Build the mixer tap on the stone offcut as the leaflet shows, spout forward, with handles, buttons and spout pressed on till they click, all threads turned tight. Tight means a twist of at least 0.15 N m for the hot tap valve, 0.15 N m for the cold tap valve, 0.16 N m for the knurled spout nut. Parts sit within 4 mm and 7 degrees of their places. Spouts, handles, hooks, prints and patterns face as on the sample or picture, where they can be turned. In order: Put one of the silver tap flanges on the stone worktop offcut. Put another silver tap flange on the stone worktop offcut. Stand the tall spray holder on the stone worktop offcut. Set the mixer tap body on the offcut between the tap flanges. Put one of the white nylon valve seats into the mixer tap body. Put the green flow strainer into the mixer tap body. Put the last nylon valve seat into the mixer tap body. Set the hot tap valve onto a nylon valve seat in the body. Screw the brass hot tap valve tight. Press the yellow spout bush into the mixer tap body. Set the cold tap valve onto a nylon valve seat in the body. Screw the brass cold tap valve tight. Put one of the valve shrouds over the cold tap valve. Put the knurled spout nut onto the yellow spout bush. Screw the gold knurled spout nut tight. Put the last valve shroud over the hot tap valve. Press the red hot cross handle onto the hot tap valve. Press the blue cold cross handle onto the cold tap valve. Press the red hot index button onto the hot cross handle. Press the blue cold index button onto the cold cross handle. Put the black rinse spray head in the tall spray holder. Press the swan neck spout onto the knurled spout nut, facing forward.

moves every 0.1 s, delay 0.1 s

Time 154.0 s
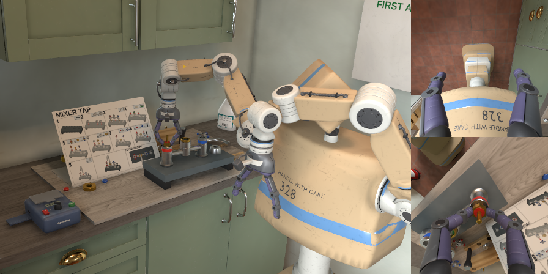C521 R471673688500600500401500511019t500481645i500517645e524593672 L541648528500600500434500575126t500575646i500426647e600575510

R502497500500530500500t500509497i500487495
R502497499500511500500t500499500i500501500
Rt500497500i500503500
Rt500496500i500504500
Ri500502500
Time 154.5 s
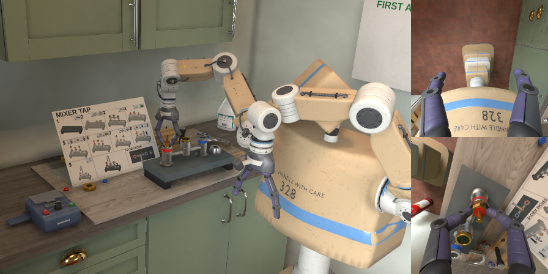C521 R471672688500600500411500546025t500479645i500520646e524592671 L541648529500600500434500575126t500575646i500426647e600575510

Rt500499500
R501499500t500499500i500503500
R501499500500497500500t500499500
R502498500500478500500t500498501
R502498500500458501500i500502501
R502498500500448501500e498490490
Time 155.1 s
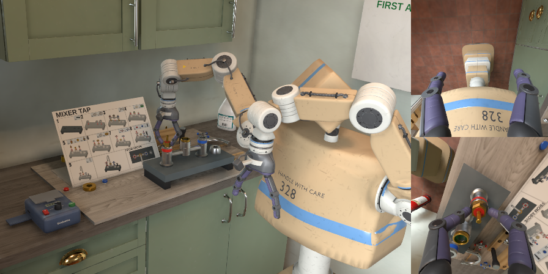C521 R471672688500600500406500533032t500476645i500524646e523592671 L541648529500600500434500575126t500575646i500426647e600575510

R502499499500446500500t500499500
R502498499500446500500
R502498500500445500500
R502499500500447500500
R502499500500447500500
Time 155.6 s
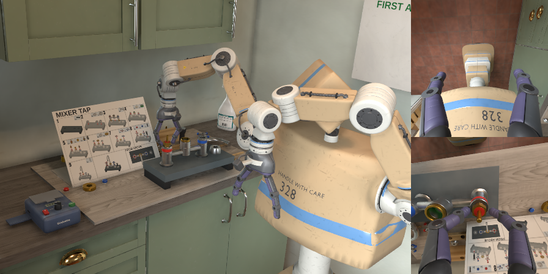C521 R471672688500600500421500439035t500474646i500525647e523586665 L541648528500600500434500575126t500575646i500426647e600575510

R501498500500447501500
R501498500500446501500
R502498500501446500500
R502498499501447500500
R502498499500447500500
